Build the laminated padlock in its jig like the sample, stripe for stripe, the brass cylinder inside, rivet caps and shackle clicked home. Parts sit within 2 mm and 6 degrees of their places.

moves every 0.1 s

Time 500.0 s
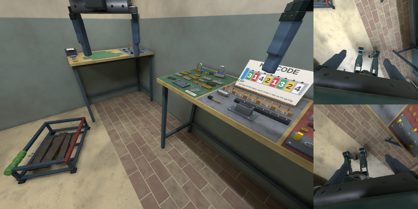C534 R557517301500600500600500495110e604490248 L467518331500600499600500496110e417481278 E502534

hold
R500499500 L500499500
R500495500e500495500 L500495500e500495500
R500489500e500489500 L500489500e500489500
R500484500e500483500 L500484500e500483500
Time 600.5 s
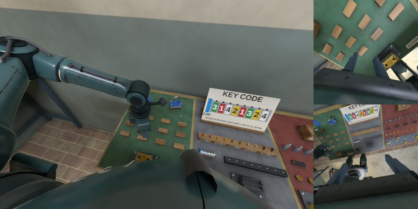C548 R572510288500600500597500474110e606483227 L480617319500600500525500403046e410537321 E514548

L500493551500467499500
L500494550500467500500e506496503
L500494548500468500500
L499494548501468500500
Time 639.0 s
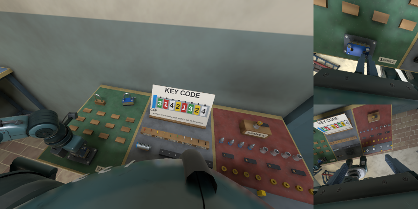C548 R572512288500600500597500474110e606484227 L418626296500600500596500473008e362539257 E514548

hold
L500499500500500500513
hold
L500499500
hold
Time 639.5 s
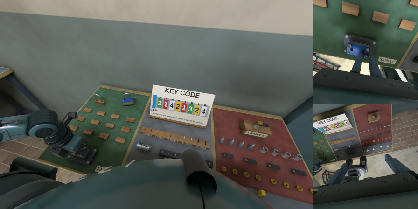C548 R572512288500600500597500474110e606484227 L418625296500600500596500473021e362539257 E514548

L502494505
L506485513
L512482526
L518486540
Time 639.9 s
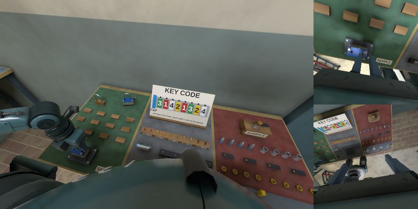C548 R572512288500600500597500474110e606484227 L420620302500600500596500474021e363539262 E514548

L522490549
L524492552
L524494551
L524494551
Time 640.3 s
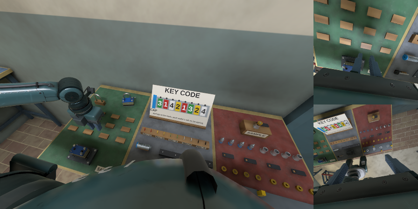C548 R572512288500600500597500474110e606484227 L429617320500600499596500473021e370538285 E514548

Re500501500 L523494552e527494544
L523494552e529493541
L523494552e532494538
L524494551
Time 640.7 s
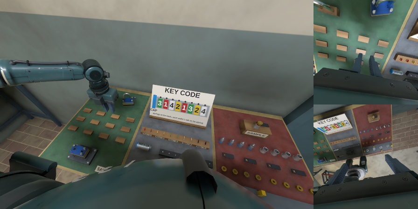C548 R572512288500600500597500474110e606484227 L441615345500600499596500473021e383536303 E514548

L523494552
L523495552
L523496552
L523497552e545502526
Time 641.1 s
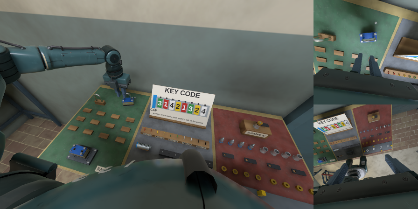C548 R572512288500600500597500474110e606484227 L450613364500600499596500473021e400537316 E514548

L521508547e547507522
L517526539501500500500
L512539530
L508541523
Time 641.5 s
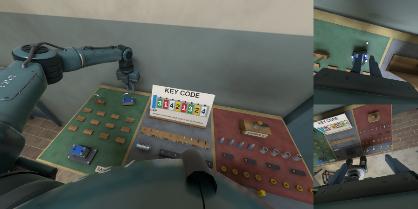C548 R572512288500600500597500474110e606484227 L459622384500600499596500473021e420544324 E514548

L505531515
L501515506
hold
L498500500
